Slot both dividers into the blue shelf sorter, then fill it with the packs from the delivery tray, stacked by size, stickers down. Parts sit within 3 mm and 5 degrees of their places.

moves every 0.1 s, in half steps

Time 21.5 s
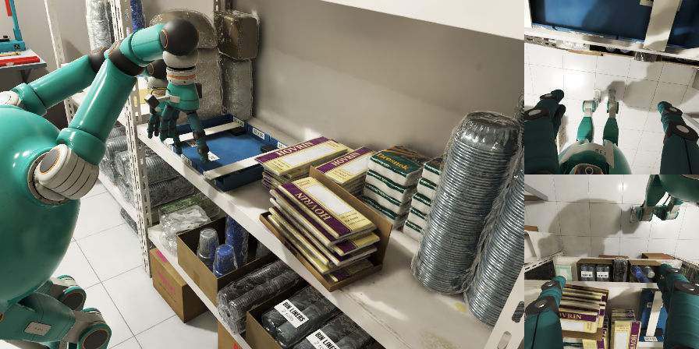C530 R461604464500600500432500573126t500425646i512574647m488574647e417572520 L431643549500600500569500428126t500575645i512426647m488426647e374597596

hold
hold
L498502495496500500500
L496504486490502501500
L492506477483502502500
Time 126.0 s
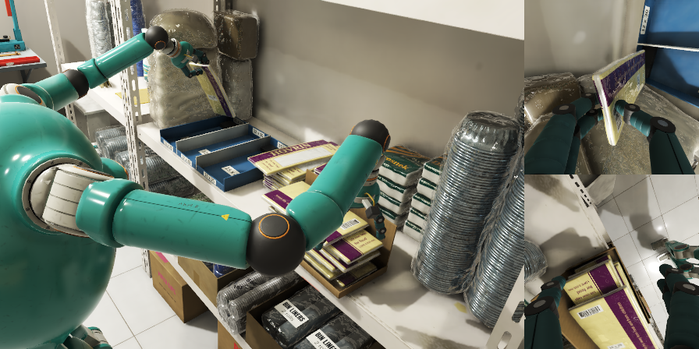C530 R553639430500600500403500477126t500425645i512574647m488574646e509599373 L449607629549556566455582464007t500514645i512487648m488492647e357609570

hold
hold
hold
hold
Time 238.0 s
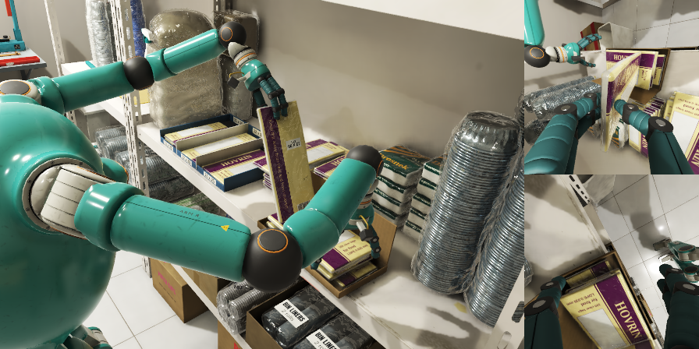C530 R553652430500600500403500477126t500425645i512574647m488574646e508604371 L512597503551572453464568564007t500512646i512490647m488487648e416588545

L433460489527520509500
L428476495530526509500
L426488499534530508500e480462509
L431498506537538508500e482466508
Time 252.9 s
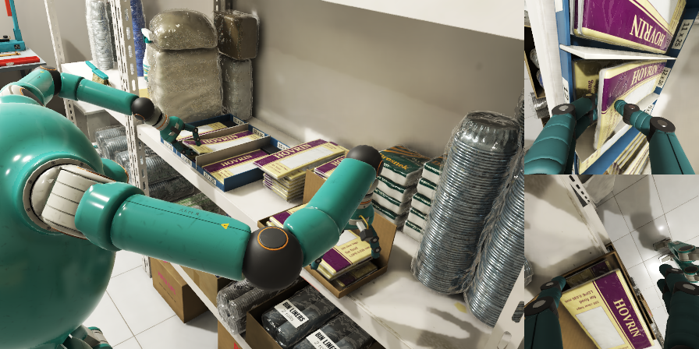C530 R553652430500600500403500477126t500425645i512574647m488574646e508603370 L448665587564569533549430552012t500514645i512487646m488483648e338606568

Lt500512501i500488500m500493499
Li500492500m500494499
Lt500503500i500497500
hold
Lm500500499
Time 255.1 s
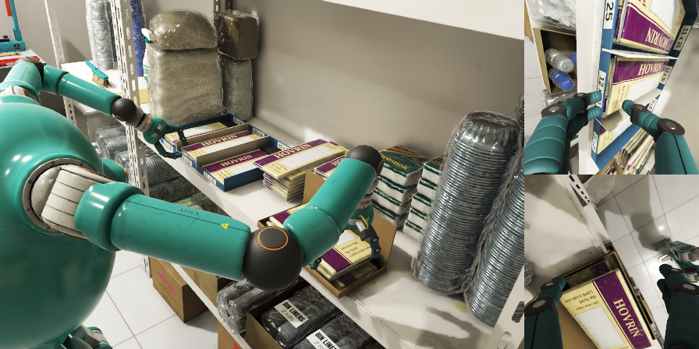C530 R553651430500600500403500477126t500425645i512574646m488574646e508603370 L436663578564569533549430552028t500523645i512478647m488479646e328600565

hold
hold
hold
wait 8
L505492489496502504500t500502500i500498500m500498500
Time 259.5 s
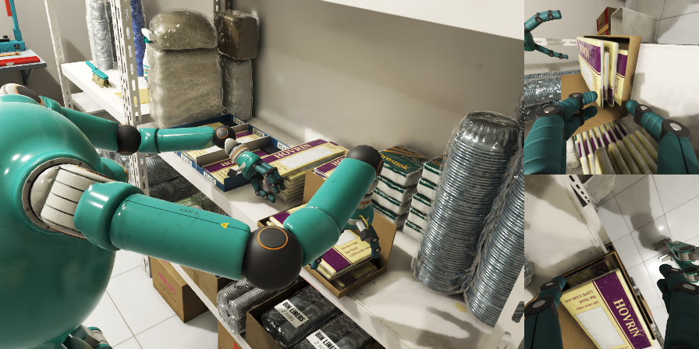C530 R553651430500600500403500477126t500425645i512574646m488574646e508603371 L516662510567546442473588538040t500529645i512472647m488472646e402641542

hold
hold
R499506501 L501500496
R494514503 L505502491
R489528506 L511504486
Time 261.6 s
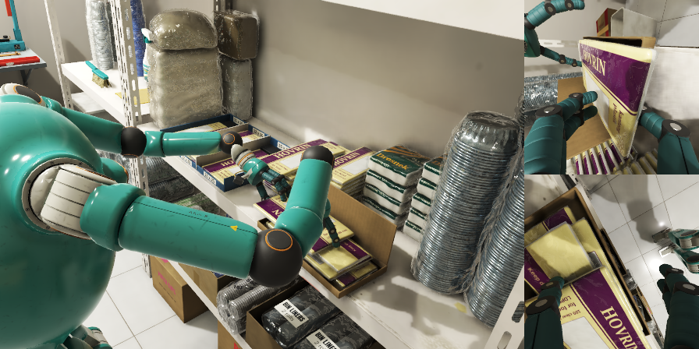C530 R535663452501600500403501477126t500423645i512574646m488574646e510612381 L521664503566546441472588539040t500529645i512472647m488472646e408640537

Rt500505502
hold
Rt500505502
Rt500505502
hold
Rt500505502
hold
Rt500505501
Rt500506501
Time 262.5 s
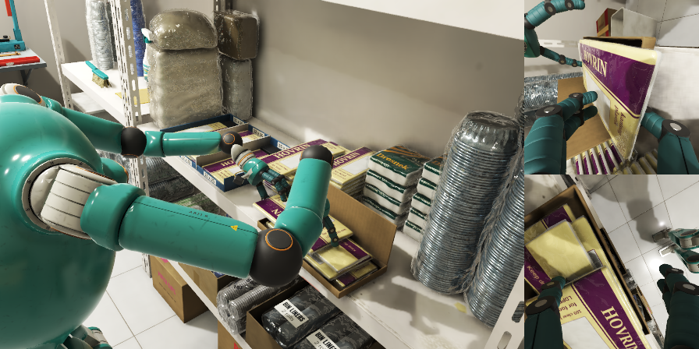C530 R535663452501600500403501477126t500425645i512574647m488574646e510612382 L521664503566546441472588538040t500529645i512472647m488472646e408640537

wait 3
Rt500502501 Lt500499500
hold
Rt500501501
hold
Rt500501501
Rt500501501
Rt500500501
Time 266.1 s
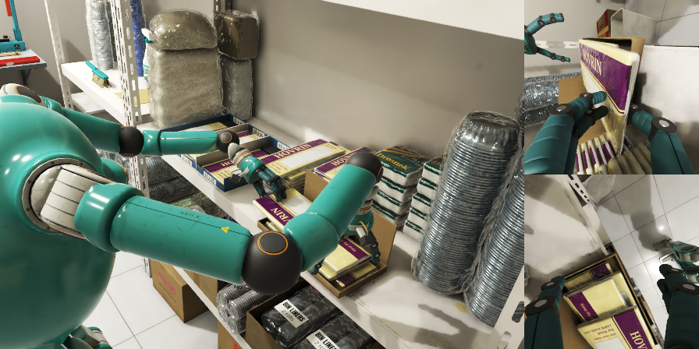C530 R553655429500600500403500477126t500424645i512574646m488574646e508605370 L519664507566545440474589539014t500518647i512485648m488488648e405641539

Lm500507499
Lm500508499
Lt500495498i500503499m500505498
Lt500491497i500506498m500507497
Lt500487495i500509497m500510495
Lt500486494i500510496m500511495
Lt500487495
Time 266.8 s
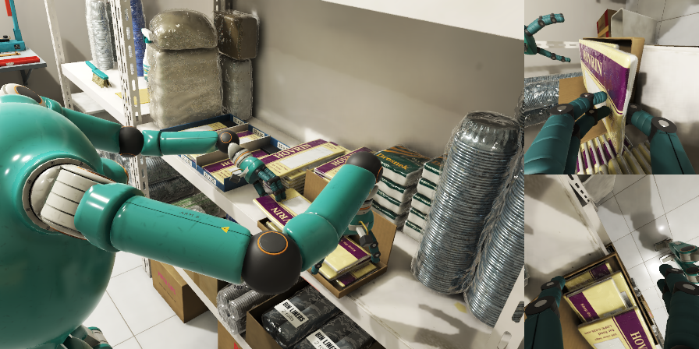C530 R553655429500600500403500477126t500424645i512574647m488574646e508605371 L519664506566545440474589539010t500516646i512486647m488491647e405641539

L501498501t500489496i500509497m500510496
L501490501501500501500i500508497m500509496
L500480500503500503500t500491496
L501466499506500503500t500491497i500507497m500508497
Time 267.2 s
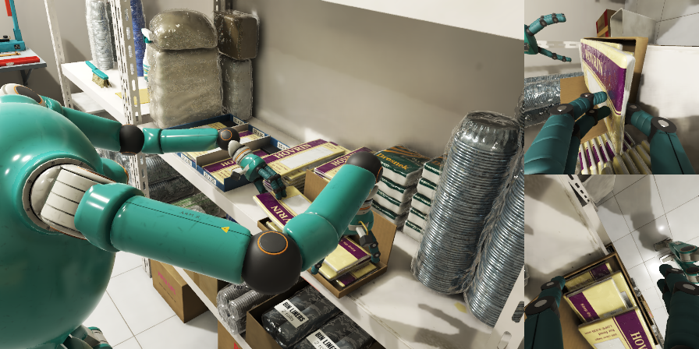C530 R553655429500600500403500477126t500424645i512574646m488574646e508605371 L519662507566547441473588540009t500515645i512486647m488491647e406640540

L501452496507500504500
L503438494509500505500t500492497
L503424494507500507500
L503408494510500507500
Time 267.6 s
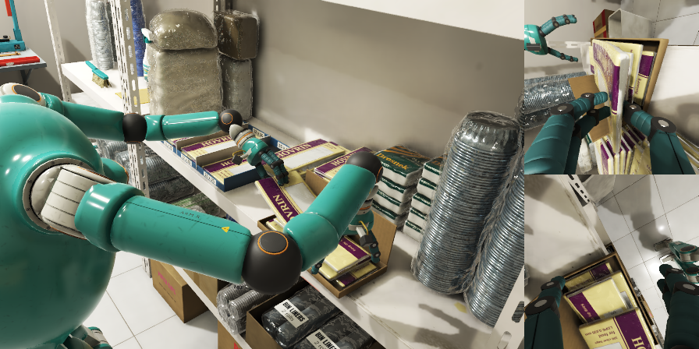C530 R553655429500600500403500477126t500424645i512574646m488574646e508605371 L519648506564553444470584545008t500515646i512487646m488493647e408632543

L501400496512500508500
L498390493512500508500e523416516
L491388492509496508500e516416515
L481388488507492507500e509422514
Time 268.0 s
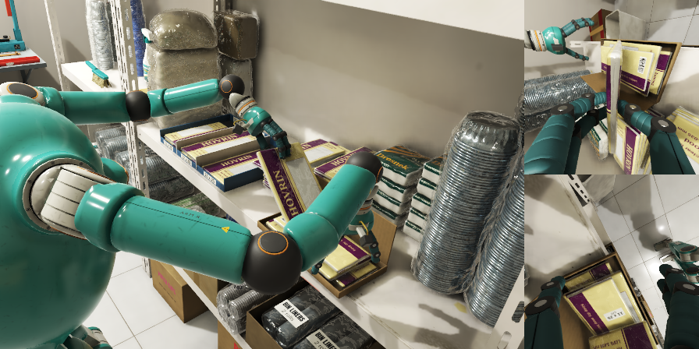C530 R553655429500600500403500477126t500424645i512574646m488574646e508605371 L518625504562560450464579550007t500514645i512488646m488493647e412615547

L471392484507490507500
L461402480506486506500t500493498
L451410481503478503500i500506498
L439422489501472501500m500506497
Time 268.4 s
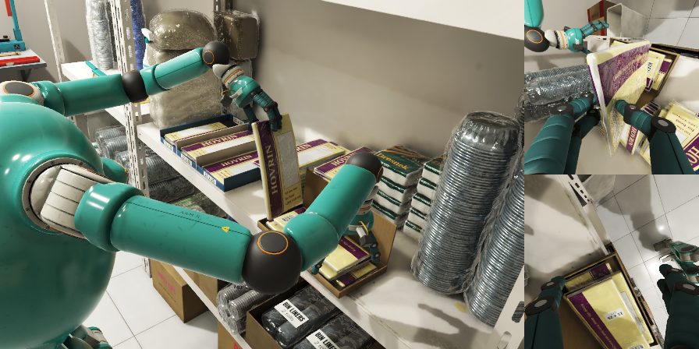C530 R553655429500600500403500477126t500424645i512574646m488574646e508605371 L509604501566564461455575548008t500513645i512485647m488492648e411601550

L428438498501468501500
L415452508500464500500
L411464521499460499500
L409474535497456497500
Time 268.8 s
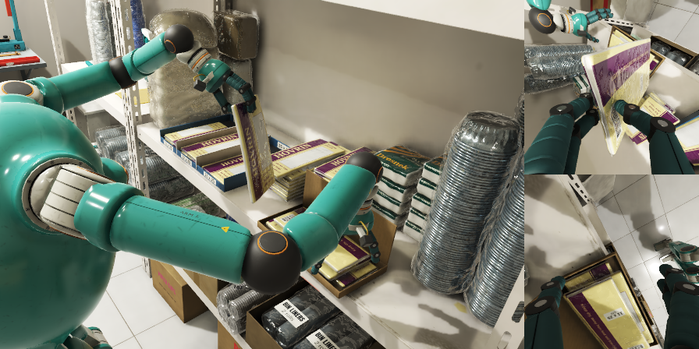C530 R553655429500600500403500477126t500424645i512574647m488574646e508605371 L492595504575564481444575534008t500512644i512484648m488491648e401594558

L409482549497454497500
L413492566497452497500
L416498577497452497500
L419500586499450499500
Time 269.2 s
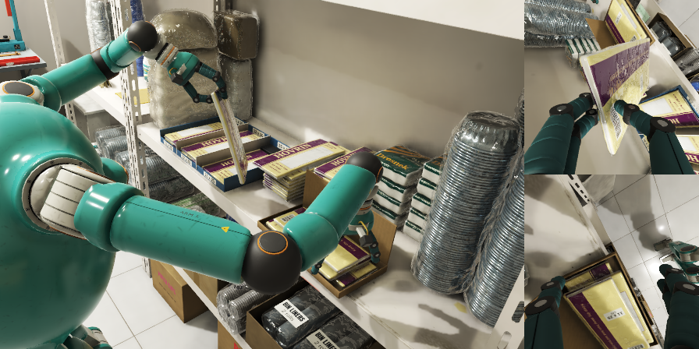C530 R553655429500600500403500477126t500424645i512574646m488574646e508605371 L473593519578562508438577512007t500512644i512484648m488491648e385590565

L422500588499450499500e423480520
L427500591500450497500e423482518
L437500592500452497500e434488512
L454502592500454497500e451494508
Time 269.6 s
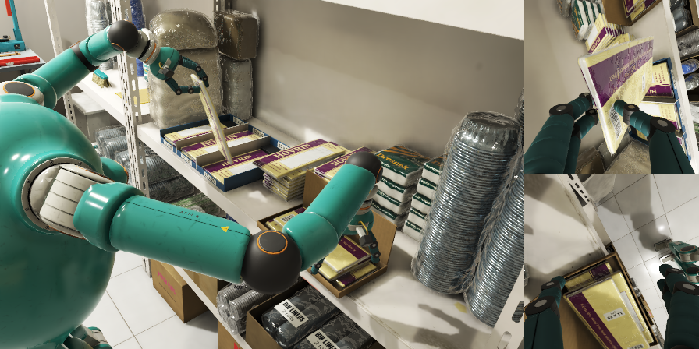C530 R553655429500600500403500477126t500424645i512574646m488574646e508605371 L458593540572560535440579489007t500512644i512484648m488491648e370587569

L473500590500458497500e468496505
L494502585500462497500e487500502
L515500583501466496500e507502498
L535500580503468497500
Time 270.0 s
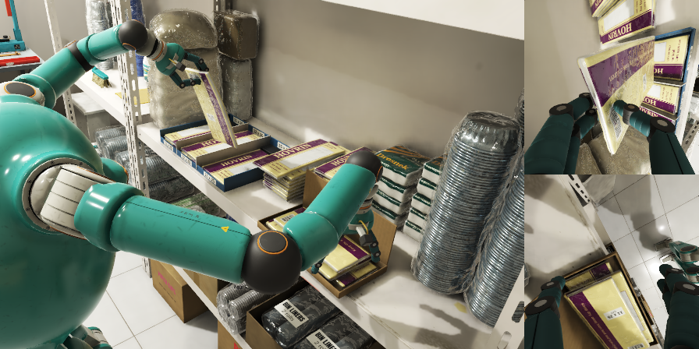C530 R553654429500600500403500477126t500424645i512574646m488574646e508605370 L458594559561558553447580473007t500511644i512484648m488491648e366587569

L551504574503472497500
L568502565503478497500
L578502557503484497500
L579500550503488497500
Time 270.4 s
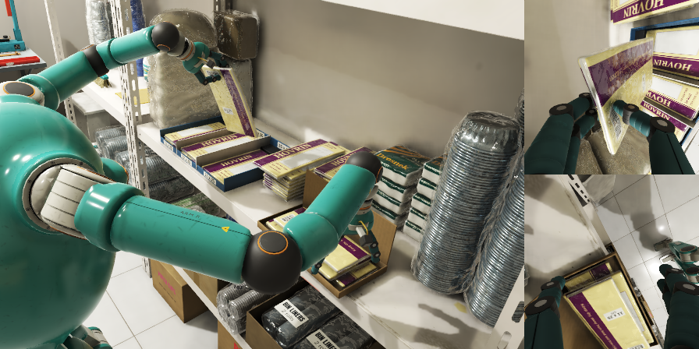C530 R553655429500600500403500477126t500424645i512574646m488574646e508605371 L472595573553557563452581466007t500511644i512484648m488491648e378589567

L570502542501490496500
L562502534501494496500
L550502526501496499500e535496486
L536500517501498499500
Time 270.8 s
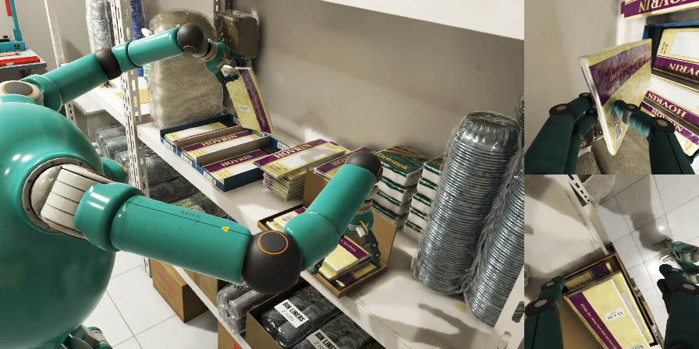C530 R553655429500600500403500477126t500424645i512574647m488574646e508605371 L484595580550557566455581464007t500511644i512484648m488491648e388589564

L524498512
L516500507501500499500
L509498503
hold
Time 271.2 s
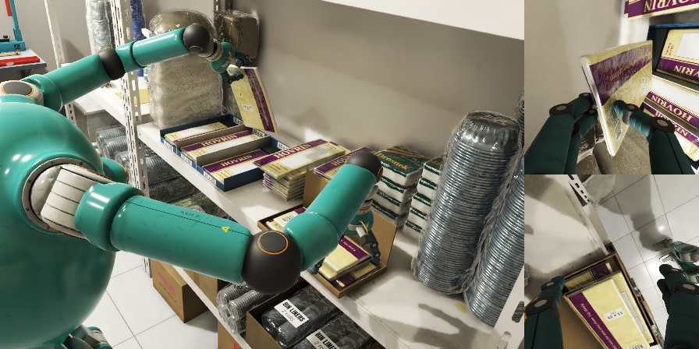C530 R553655429500600500403500477126t500424645i512574646m488574646e508605371 L487595581550556566455582464007t500511644i512483648m488491648e391589563

hold
hold
hold
hold
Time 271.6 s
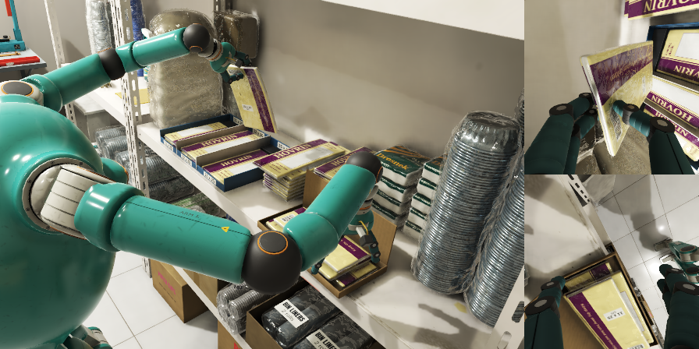C530 R553655429500600500403500477126t500424645i512574646m488574646e508605371 L487595581550556566455582464007t500511644i512483648m488491648e391589563

hold
hold
hold
hold
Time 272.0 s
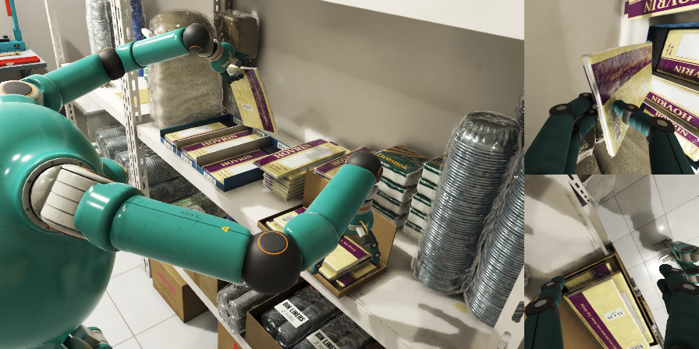C530 R553655429500600500403500477126t500424645i512574647m488574646e508605371 L487595581550556566455582464006t500511644i512483648m488491648e391589563

hold
hold
hold
L500498500501500499500
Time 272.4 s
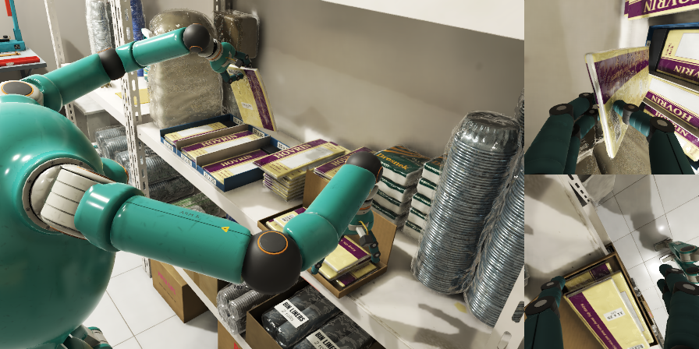C530 R553655429500600500403500477126t500424645i512574646m488574646e508605371 L487595581550556566455582464007t500511644i512483648m488491648e391589563

hold
hold
hold
hold
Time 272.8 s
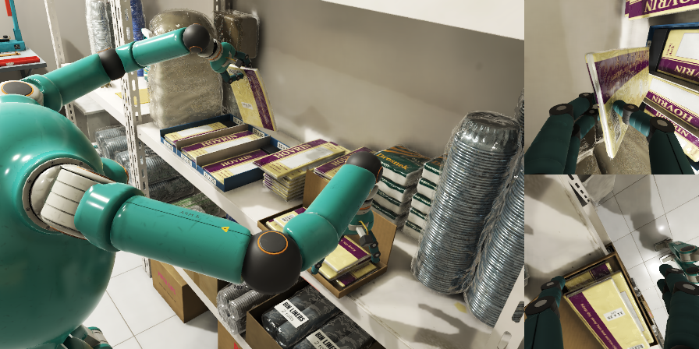C530 R553655429500600500403500477126t500424645i512574646m488574646e508605371 L487595581550556566455582465007t500511644i512483648m488491648e391589563

hold
hold
hold
hold
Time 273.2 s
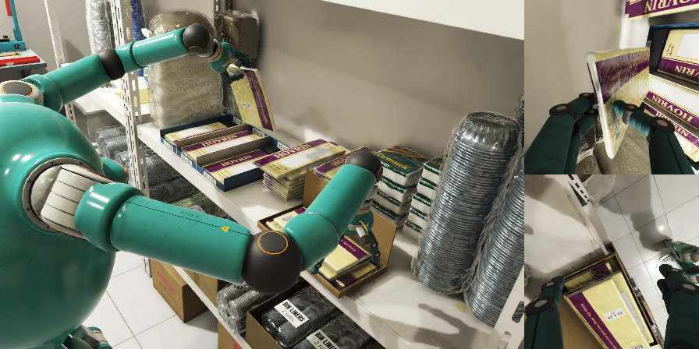C530 R553655429500600500403500477126t500424645i512574646m488574646e508605371 L487595581550556566455582465007t500511644i512483648m488491648e391589563

hold
hold
hold
hold
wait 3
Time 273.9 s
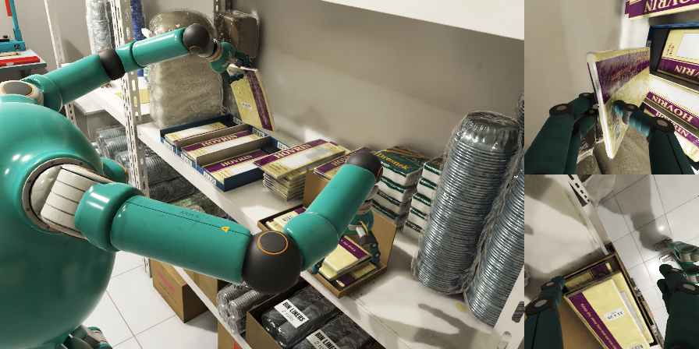C530 R553655429500600500403500477126t500424645i512574646m488574646e508605371 L487595581550556566455582465007t500511644i512483648m488491648e391589563

hold
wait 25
L500500500
L501504499500502500500
L506508497500504500500
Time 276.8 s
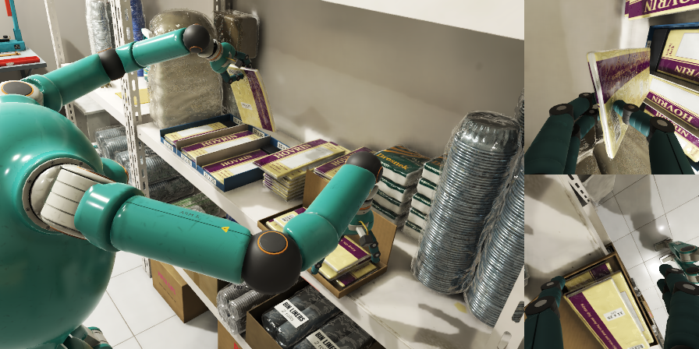C530 R553655429500600500403500477126t500424645i512574646m488574646e508605371 L488596581551556566455582465007t500511644i512483648m488491648e391589563

L508512494501508499500
L513518493501512499500
L515524493500514500500
L518526492500516500500
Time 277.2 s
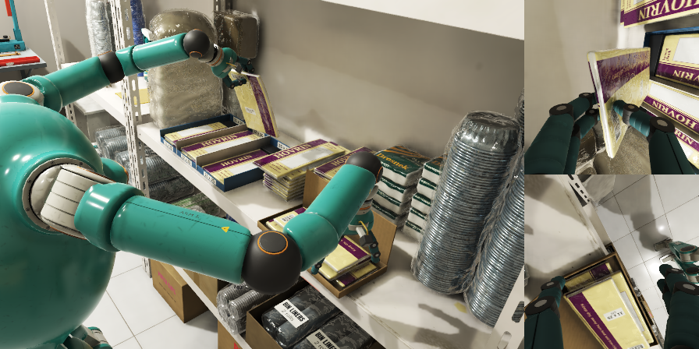C530 R553655429500600500403500477126t500424645i512574646m488574646e508605371 L490600580556556562453582468007t500511644i512483648m488491648e390592563

L518528492501516499500
L518530492501516499500
L517532494500514500500
L514538494500512500500
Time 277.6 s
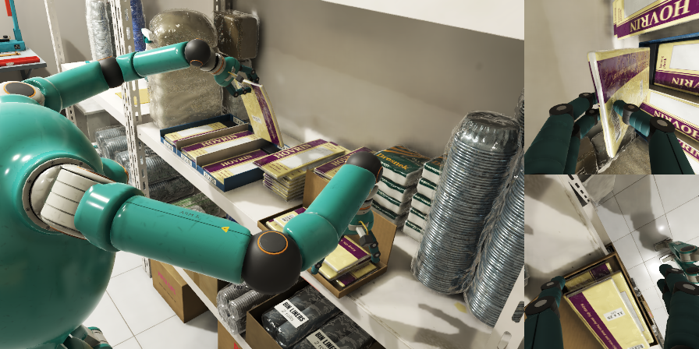C530 R553655429500600500403500477126t500424645i512574646m488574646e508605371 L494606578562556555449582474007t500511644i512483648m488491648e389596564

L508544494501508499500
L500552492500506500500
L487554485e483522506
L474554478499500501500
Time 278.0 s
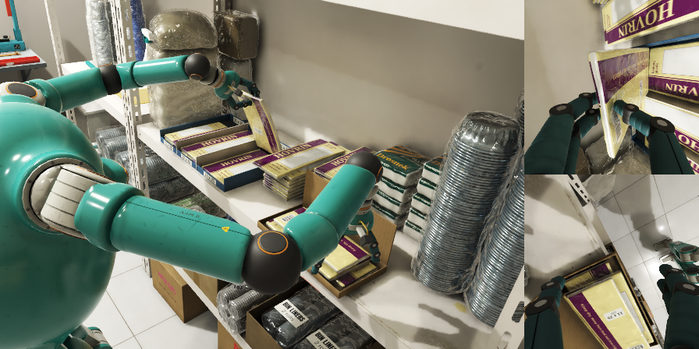C530 R553655429500600500403500477126t500424645i512574646m488574646e508605371 L495617576564556552448582476007t500511644i512483648m488491648e387602565

L461554466499500504500
L451554456499500507500
L448564453497500509500
L449574457496500510500
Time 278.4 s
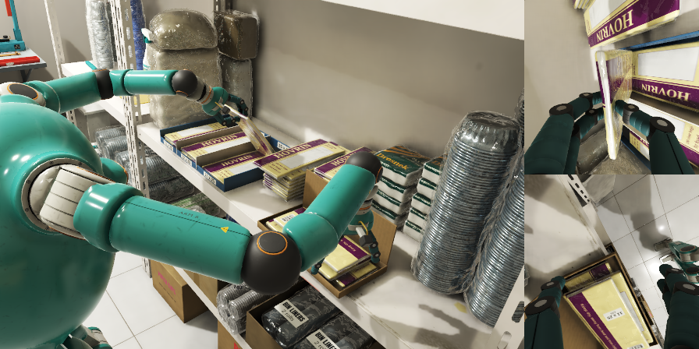C530 R553655429500600500403500477126t500424645i512574646m488574646e508605371 L485628567563559551445580476007t500512644i512485648m488491648e381607566

L457580462496498510500e482528502
L462580464496498510500
L469578468497500509500
L475578474497502509500
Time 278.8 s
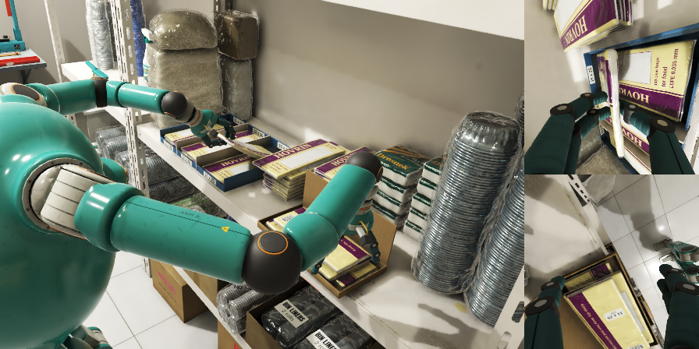C530 R553655429500600500403500477126t500424645i512574646m488574646e508605371 L476646560558564550440575473007t500514646i512486647m488494646e377614566

L484572479497500506500
L490566485497500506500
L493558490497500506500e500522494
L496550493497500506500e501514496
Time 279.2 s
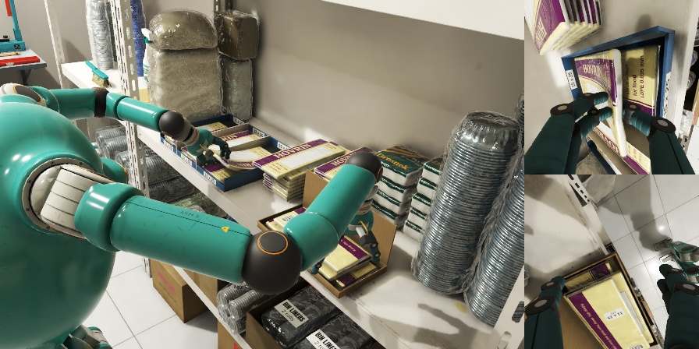C530 R553655429500600500403500477126t500424645i512574646m488574646e508605371 L474660556555568549436572472008t500516646i512487647m488495645e377621565

L497534494
L498522496
L499512499500502503500
hold
